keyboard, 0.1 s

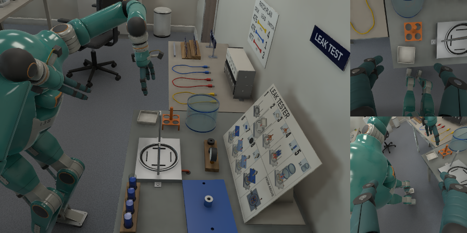R -302 430 743, 5 62 79, 93 26 -27, 126, tips 0 -75 146, 12 74 147, -12 74 147. L -78 587 1046, 18 98 -2, -10 -1 -100, 108, tips 0 64 146, 12 -62 147, -12 -62 147. Base. Camera 775, 3 58 81, 100 -6 0

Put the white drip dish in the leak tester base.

L> f21 x9 thumb 0 -2 0 index 0 1 0 middle 0 1 0
